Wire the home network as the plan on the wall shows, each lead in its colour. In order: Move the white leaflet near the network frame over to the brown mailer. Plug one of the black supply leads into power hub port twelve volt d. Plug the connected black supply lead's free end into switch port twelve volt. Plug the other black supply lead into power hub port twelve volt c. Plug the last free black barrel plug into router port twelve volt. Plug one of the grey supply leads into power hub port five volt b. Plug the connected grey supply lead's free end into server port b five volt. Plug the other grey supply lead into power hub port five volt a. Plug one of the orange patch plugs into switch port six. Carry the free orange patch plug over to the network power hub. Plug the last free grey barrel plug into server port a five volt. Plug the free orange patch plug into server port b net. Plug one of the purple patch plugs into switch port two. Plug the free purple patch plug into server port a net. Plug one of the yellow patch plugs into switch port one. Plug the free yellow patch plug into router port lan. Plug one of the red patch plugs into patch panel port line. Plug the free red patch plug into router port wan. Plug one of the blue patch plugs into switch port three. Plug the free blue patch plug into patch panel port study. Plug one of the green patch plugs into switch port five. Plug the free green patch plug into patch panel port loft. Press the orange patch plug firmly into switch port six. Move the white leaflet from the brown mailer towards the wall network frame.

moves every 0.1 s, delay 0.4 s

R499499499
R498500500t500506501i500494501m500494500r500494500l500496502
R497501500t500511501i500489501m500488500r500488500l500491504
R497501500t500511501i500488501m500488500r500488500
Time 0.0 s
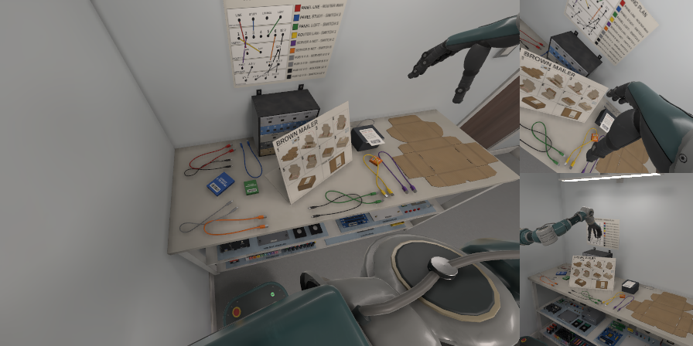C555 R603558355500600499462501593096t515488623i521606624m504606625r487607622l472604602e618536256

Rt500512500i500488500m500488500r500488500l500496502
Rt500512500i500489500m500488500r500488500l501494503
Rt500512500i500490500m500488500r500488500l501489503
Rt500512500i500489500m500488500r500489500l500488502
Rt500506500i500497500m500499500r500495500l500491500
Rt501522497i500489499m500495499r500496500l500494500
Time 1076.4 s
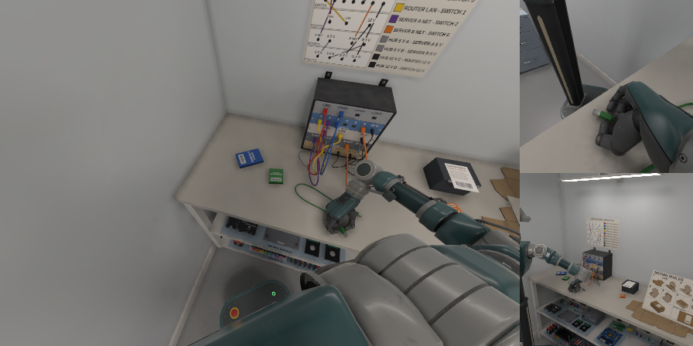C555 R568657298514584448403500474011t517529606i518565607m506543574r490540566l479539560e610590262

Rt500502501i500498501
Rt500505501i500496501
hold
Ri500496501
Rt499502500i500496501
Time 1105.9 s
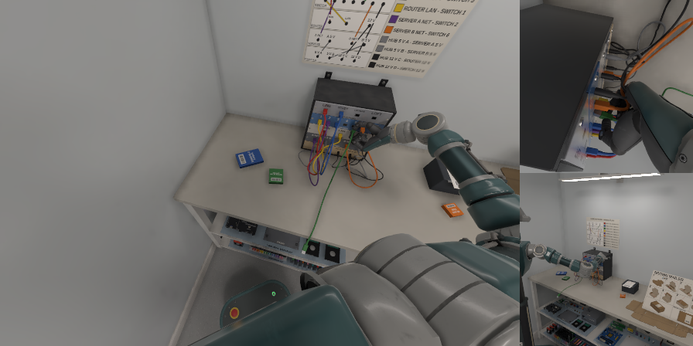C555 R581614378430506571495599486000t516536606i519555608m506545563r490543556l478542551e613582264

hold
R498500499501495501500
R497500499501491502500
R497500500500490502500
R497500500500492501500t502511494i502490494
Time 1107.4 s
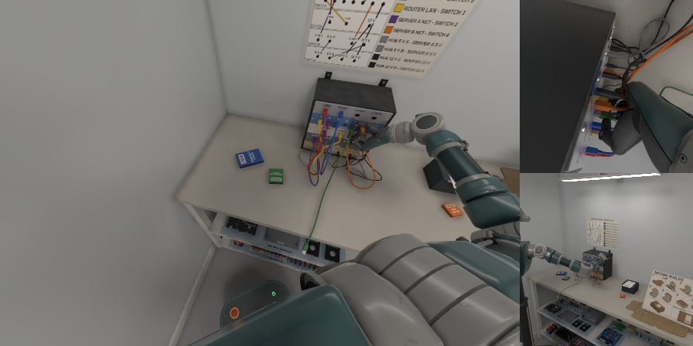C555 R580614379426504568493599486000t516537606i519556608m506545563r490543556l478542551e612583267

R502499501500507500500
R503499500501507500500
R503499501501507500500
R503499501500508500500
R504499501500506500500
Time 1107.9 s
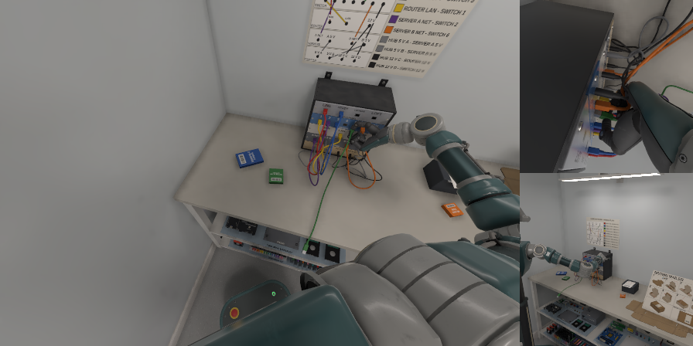C555 R581614379430504571492599486000t516537606i519556608m506545563r490543556l478542551e613582266

R504499501501504500500
hold
hold
hold
hold
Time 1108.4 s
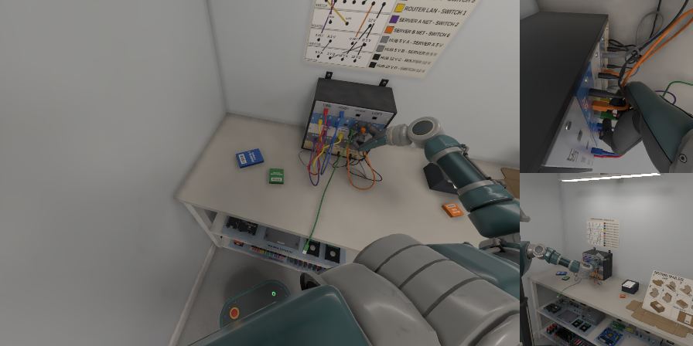C555 R582614380438504578491599488000t515537606i518556609m506545563r490543556l478542551e614583262

hold
hold
R503499500
Rt504515491i503484489
R503499499500497500500t504516491i504483489
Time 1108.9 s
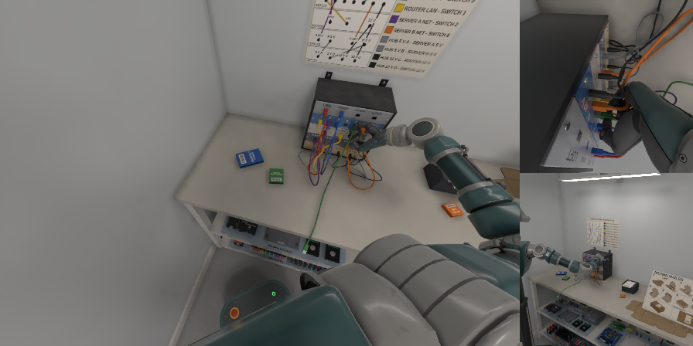C555 R582614380438504579491599488000t515537606i518556609m506545563r490543556l478542551e614583262

R502499499500493501500
R502499499500490501500
R501499498500490501500
hold
hold
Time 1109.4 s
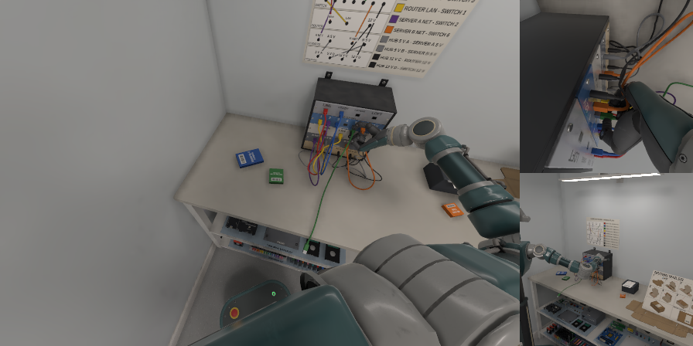C555 R582614379436504577491599488000t515537606i518556610m506545563r490543555l478542551e613583262

hold
hold
hold
hold
hold
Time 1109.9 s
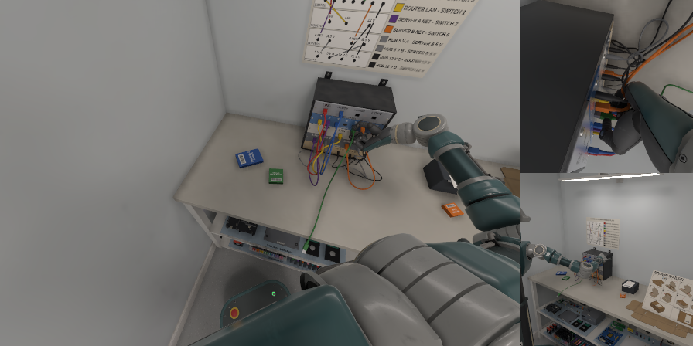C555 R582613379428503569491599487000t515537606i518556609m506545563r490543555l478542551e613583265

R500500500500500501500
R500500501499500501500t504518488i504481486
R501499501t505519488
R501499501499500500500
R502500502499500500500
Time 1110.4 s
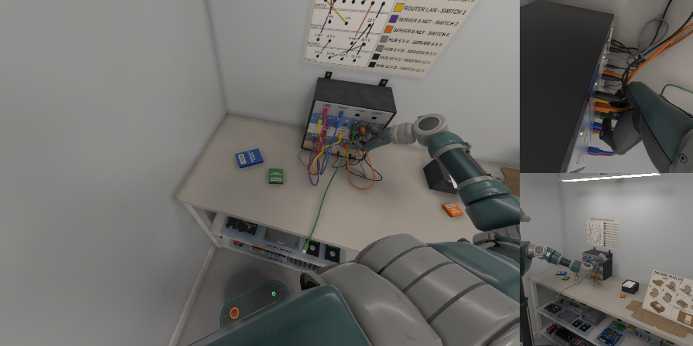C555 R582613379428503570491599487000t515537606i518556609m506545563r490543555l478542551e613583265

hold
R503500502
R502499503
hold
R501500503
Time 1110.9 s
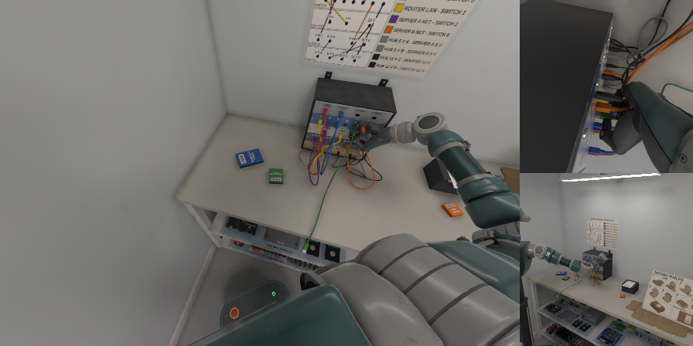C555 R582614379428503569490598484000t515537606i519556609m506545563r490543555l478542551e613582267

R501500504
R502499504
hold
hold
R501500503
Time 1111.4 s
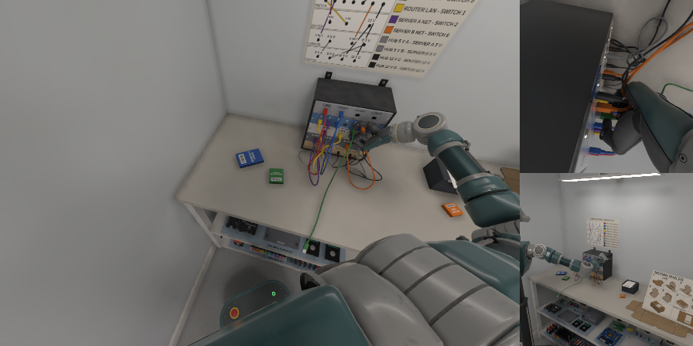C555 R582614380428503569489598484000t515537606i519556609m506545563r490543556l478542551e613582268

R500499502
hold
R499499503
hold
R500500503
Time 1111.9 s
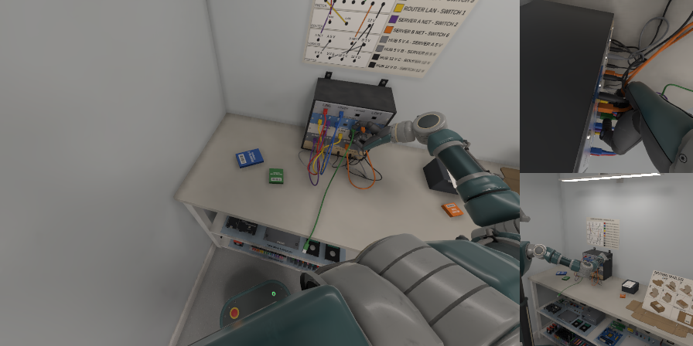C555 R582614380428503570489598484000t515537606i519556609m506545563r490543556l478542551e613582268

R501500503
hold
hold
R500499501
R499499500i504481486
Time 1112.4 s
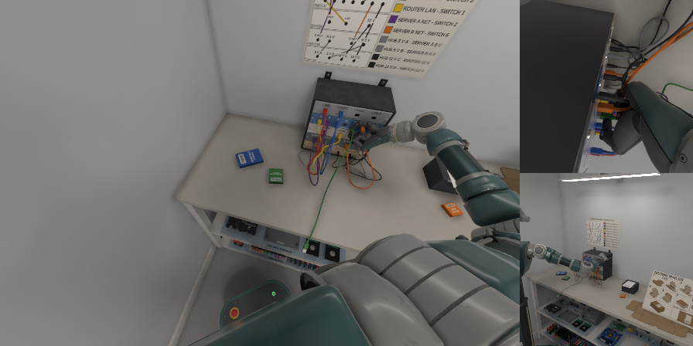C555 R582614381428503570489598484000t515537606i519556609m506545563r490543556l478542551e613582268

R499499500t504513492i503486490m500499502r500499502l500499501
Rt503503497i501498496m500498507r500498506l501498505
Rt502495500i499506498m500500508r500499506l501498508
Rt502494501i499507499m500500507r500498508
Rt502494501i499506500m500500505r500499506
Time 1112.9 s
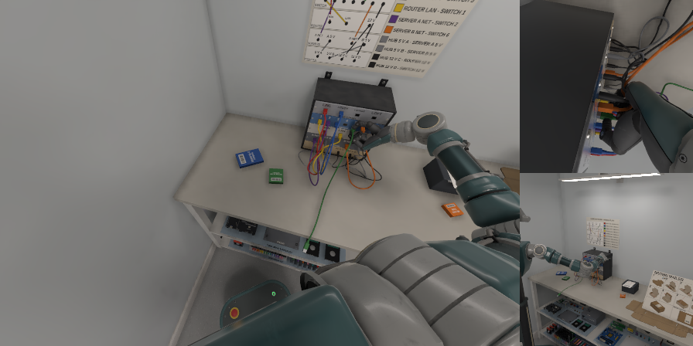C555 R582614380429503570489598484000t515537606i519556609m506545563r490543556l478542551e613582267

R499500499t500498500i499504500r500499504l500500502
R498501496504501497500r500500502
R498501492508504494500i500501500
R498502489511506492500
R498501489511506493500r499500501
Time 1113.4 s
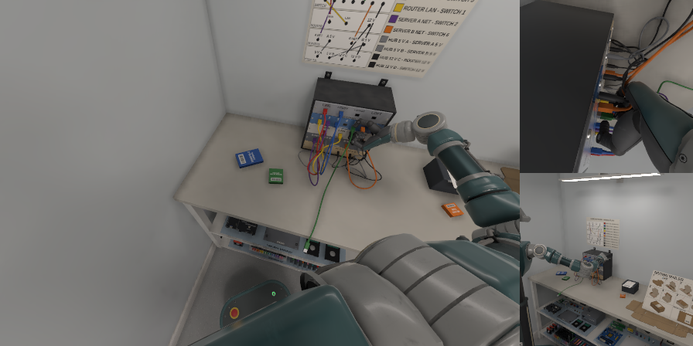C555 R582613380428504570490598484008t518531607i518563608m507544573r490540566l479539559e612582267

R499500493507504495500i500499500r499500500e500504485
Rr500500499
hold
R499499499i500499500
R499499498
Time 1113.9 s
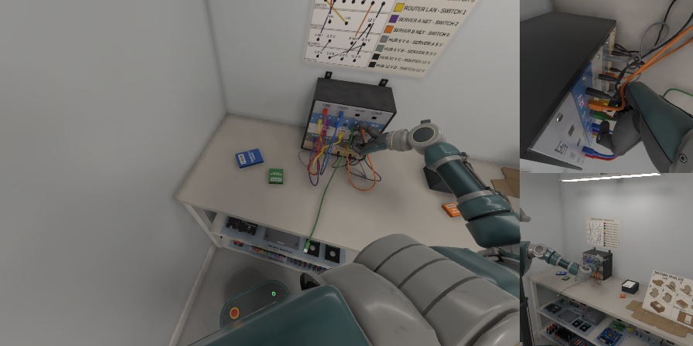C555 R581614376434500575499600499008t517531606i518565607m507544574r490540567l479539560e612586258

R498499497
R498499496
hold
hold
hold
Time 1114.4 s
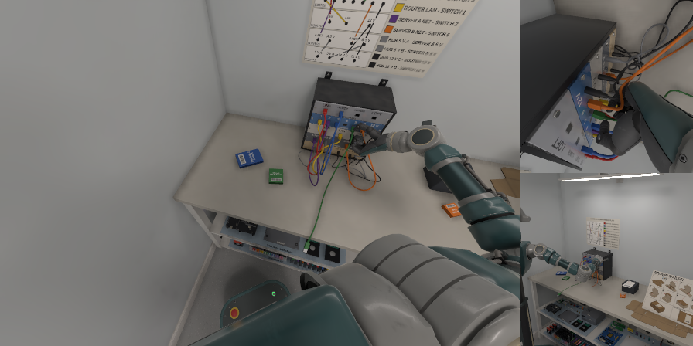C555 R582614376435500576500600500008t517531606i518563608m507544574r490540566l479539560e612586256

Rt500504500i500495500
hold
Ri500495500
Rt500502500i500495500
Ri500495500
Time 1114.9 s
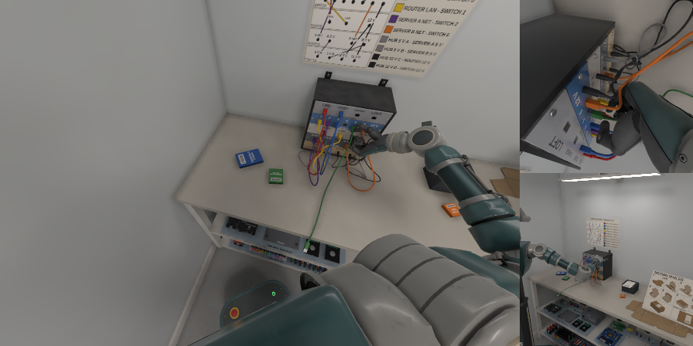C555 R581614375435500576500600500007t517531606i518563608m507544574r490540566l479539560e612586256

Rt500502500i500495500
Rt500503500i500495500
Rt500503500i501495499
R500499501t500504500i501495498
R501498504498500501500t500504500i501495498
